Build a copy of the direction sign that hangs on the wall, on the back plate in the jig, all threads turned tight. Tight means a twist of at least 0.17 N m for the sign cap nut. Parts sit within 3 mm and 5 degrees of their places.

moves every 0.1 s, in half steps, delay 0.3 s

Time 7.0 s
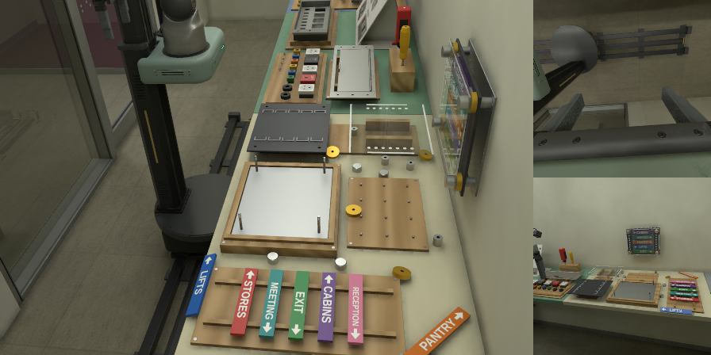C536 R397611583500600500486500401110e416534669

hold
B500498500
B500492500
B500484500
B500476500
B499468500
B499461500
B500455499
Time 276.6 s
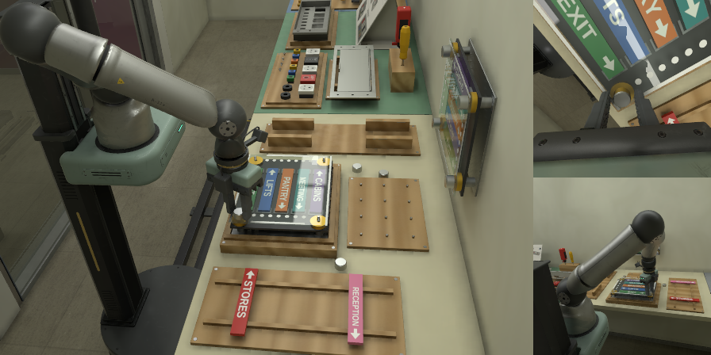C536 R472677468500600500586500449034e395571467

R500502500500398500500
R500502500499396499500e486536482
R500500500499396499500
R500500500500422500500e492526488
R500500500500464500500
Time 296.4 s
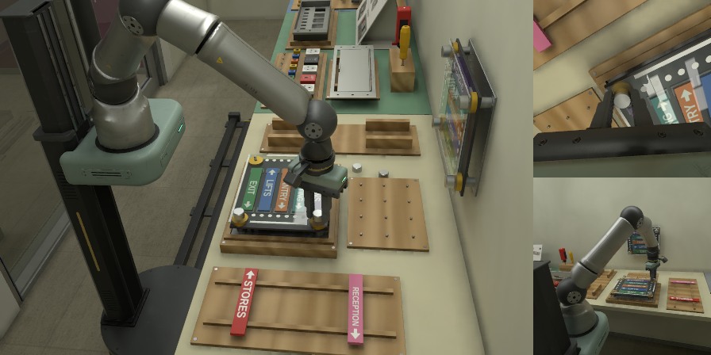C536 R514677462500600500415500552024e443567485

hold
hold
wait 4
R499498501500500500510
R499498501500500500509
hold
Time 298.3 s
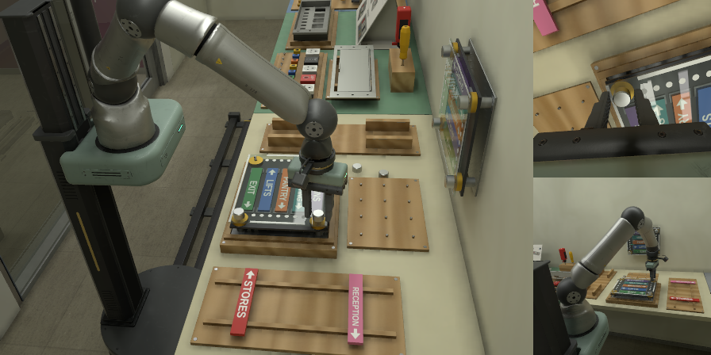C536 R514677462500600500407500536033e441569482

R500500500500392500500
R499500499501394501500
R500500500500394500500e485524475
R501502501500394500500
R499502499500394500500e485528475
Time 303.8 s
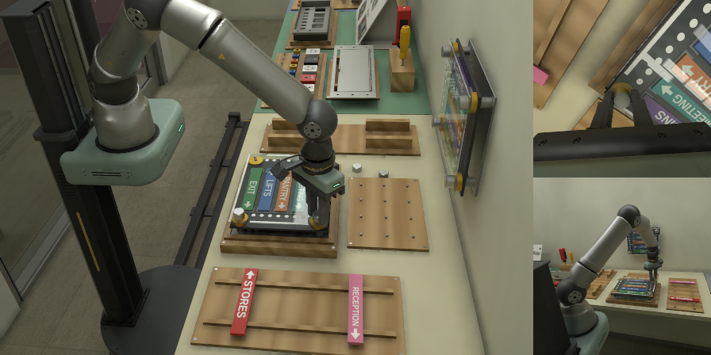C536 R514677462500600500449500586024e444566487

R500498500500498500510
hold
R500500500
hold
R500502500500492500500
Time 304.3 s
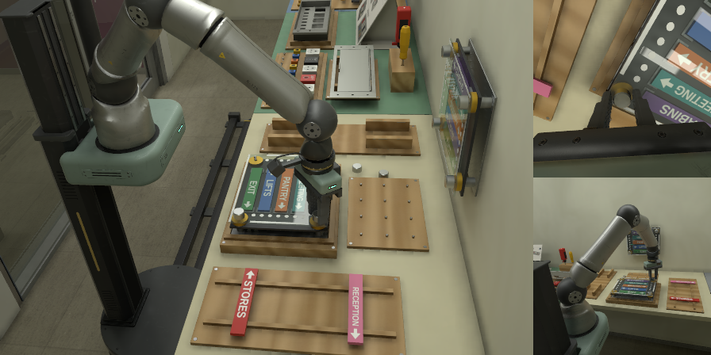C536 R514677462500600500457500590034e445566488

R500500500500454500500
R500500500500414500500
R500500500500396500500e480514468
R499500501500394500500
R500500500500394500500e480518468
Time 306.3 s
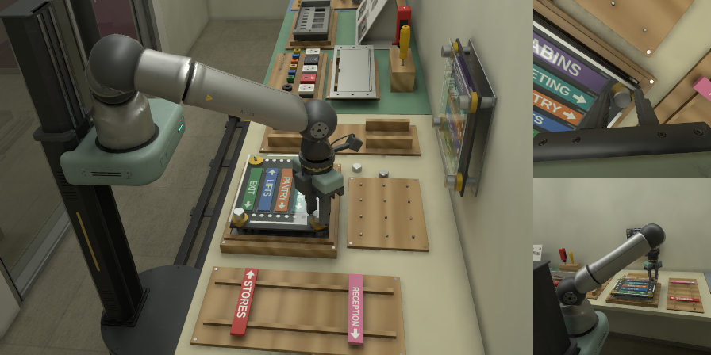C536 R514677462500600500552500415034e430585464

R501500501500394500500
R500500500500394500500e492524488
R500500500500392500500
R500500500500392500500e492526488
R500500500500394500500
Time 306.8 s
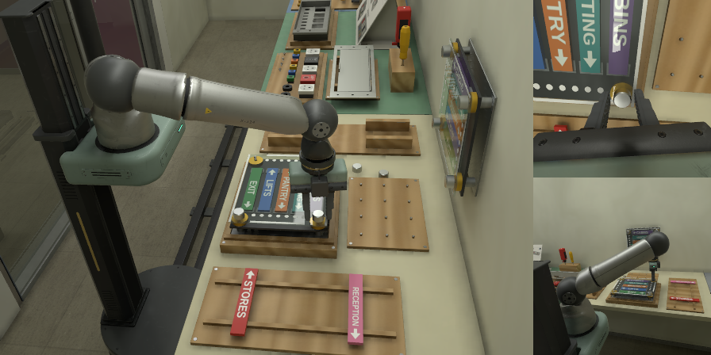C536 R514677462500600500599500511034e428592460

R500502500500402500500e495524490
R500500500500440500500
R500500500500480500500
R500500500
R500500500500500500466
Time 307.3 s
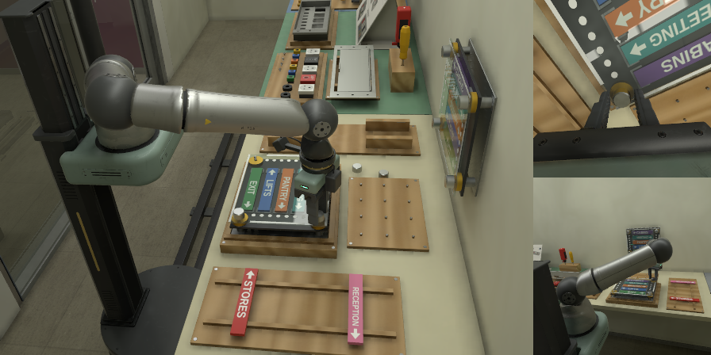C536 R514677462499600500548500588034e426599457

hold
hold
hold
R500500500500508500500
R500500500500546500500
R500500500500586500500e502482507
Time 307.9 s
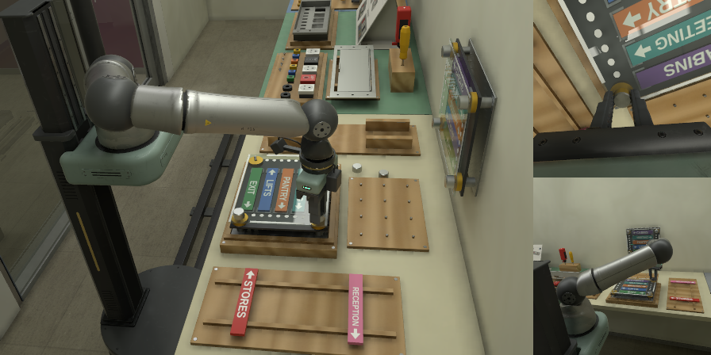C536 R514677462499600500544500590024e426600457

R500500500500604500500
R500500500499606499500e505478510
R500500500499606499500
R500500500500606500500e505476513
R500500500500608500500
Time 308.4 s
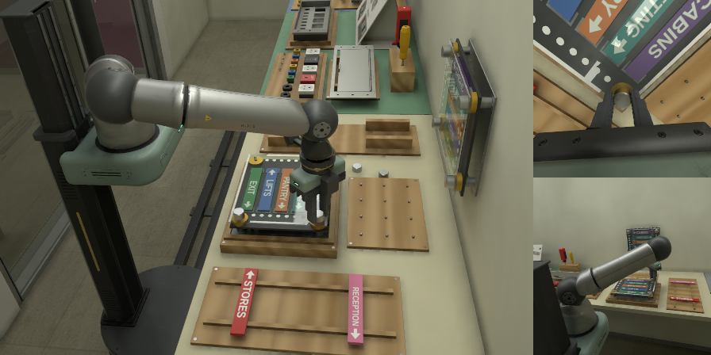C536 R514677462499600500585500553024e427596458

R500500500500608500500e506474514
R499500499500608500500
R499500499500606500500e508474515
R497500500500606500500
R497500500500606500500e511472521
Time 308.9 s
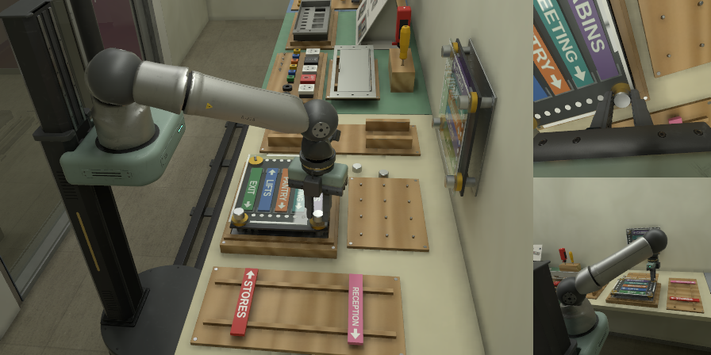C536 R514677462500600500593500463024e429589462

R497500500499606501500
R497500500499606501500e512472522
R497498500499608501500
R499498501500608500500e515474525
R499498501500606500500
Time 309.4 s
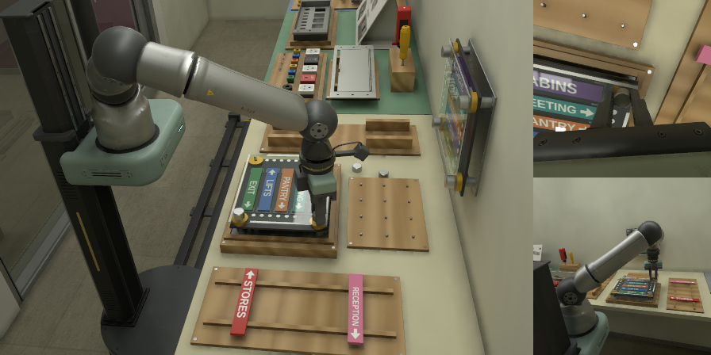C536 R514677462500600500506500400024e432581467

R499498501500606500500e517476526
R499498501500606500500
R499498501500608500500e518478527
R499498501500608500500
R499498501500606500500
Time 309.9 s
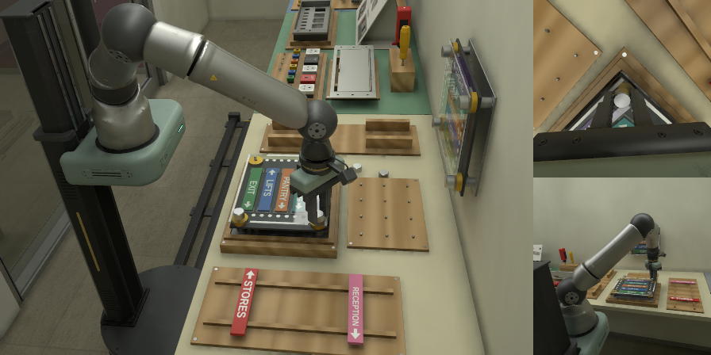C536 R514677462500600500417500444024e436575474

R499498501500606500500e518482527
R499498501500606500500
R499498501500606500500
R499498501500600500500e518488527
R499498501500562500500
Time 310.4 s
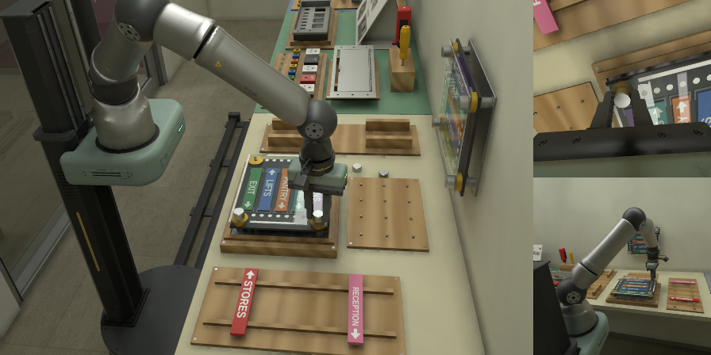C536 R514677462500600500410500543024e441569482

hold
hold
hold
R500498500500500500510
hold
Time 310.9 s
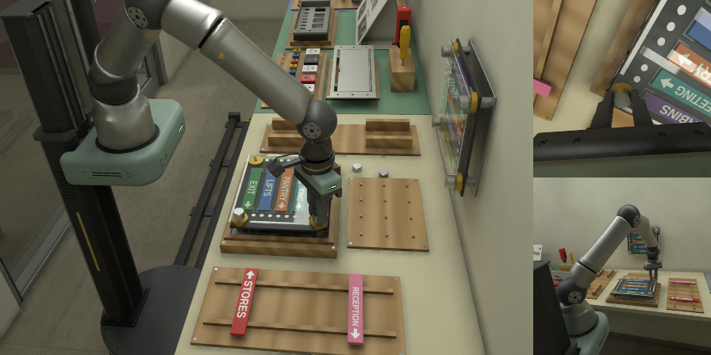C536 R514677462500600500457500590024e444566487

hold
hold
R500502500500474500500
R500502503500430500500
R500500500499402501500e483514471
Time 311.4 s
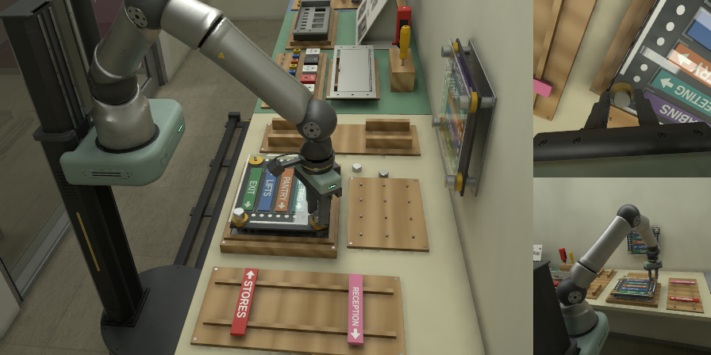C536 R514677462500600500457500590034e444566488

R500500500499394501500
R500500500501394501500
R500500500501394501500e479520467
R499500499500394500500
R499500499500394500500
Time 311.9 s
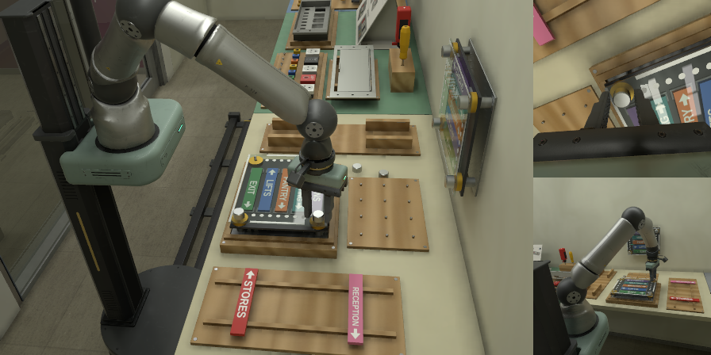C536 R514677462500600499407500536034e441568482

R501500501500392500500e482526470
R500500500501392501500
R499502499501394501500
R501500501500394500500e483526474
R500500500500394500500
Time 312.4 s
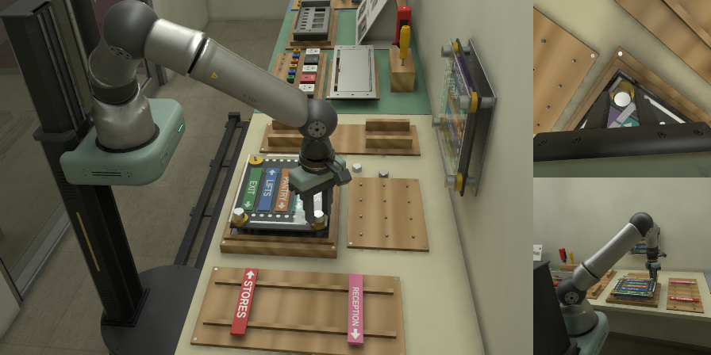C536 R514677462500600500422500438034e436574474

R500502500500394500500
R501500501500394500500e486528477
R500500500500394500500
R499502499500394500500e488530478
R501500501500392500500
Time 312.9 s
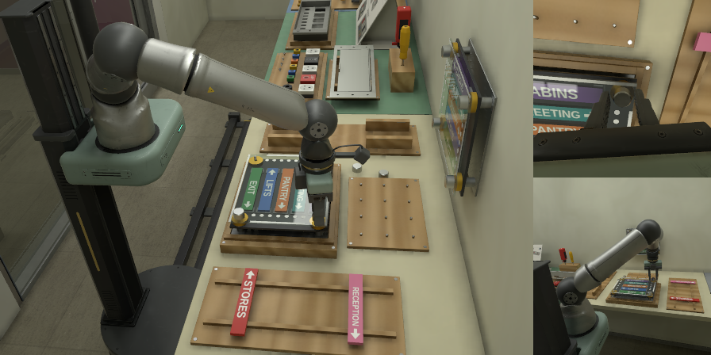C536 R514677462500600500513500401034e432581468

R500500500500392500500e491528483
R500500500500394500500
R500500500500394500500e492528485
R500500500500394500500
R500502500500394500500e494528486
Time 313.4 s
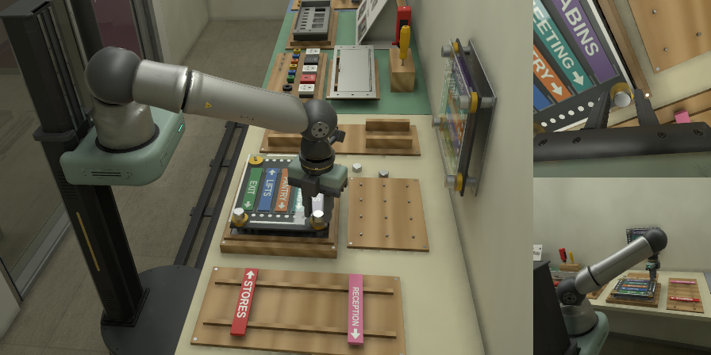C536 R514677462500600500588500452034e428589462

R500500500500394500500
R500500500500394500500e495524490
R500500500500394500500
R500500500500418500500e497520492
R500500500500462500500
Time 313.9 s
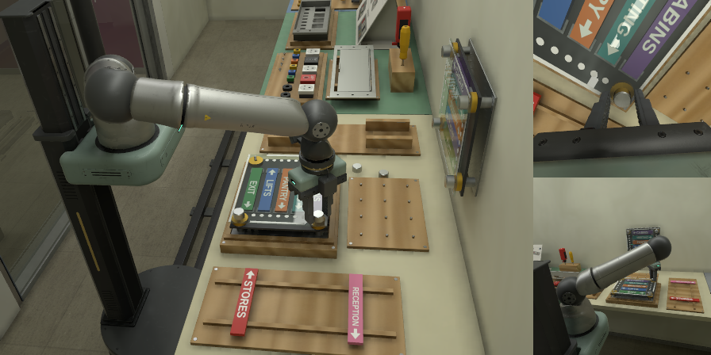C536 R514677462500600500586500550034e426596458

hold
hold
R500500500500500500466
hold
hold
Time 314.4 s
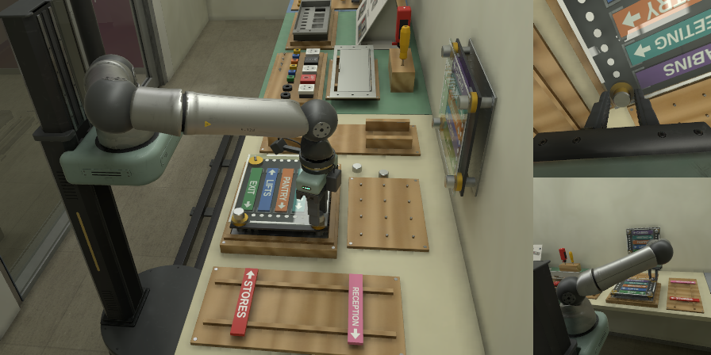C536 R514677462500600500545500589034e426600456

hold
R500500500500524500500
R500500500500568500500
R500500500500598500500e503480508
R500500500500606500500
R500500500500606500500e506476511
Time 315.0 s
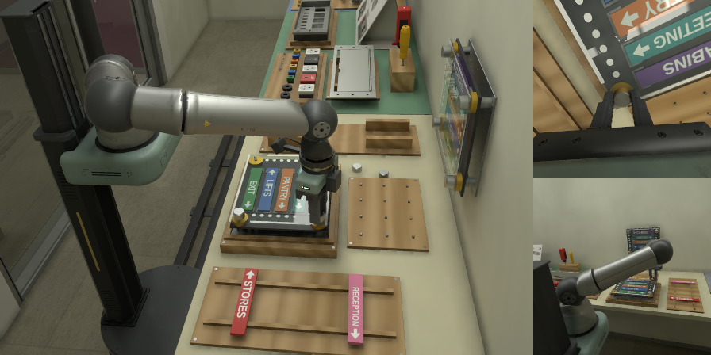C536 R514677462500600500551500586024e426600457

R500500500500608500500
R500500500500608500500e508476512
R500500500500606500500
R499500499500606500500e506474514
R497500500500606500500
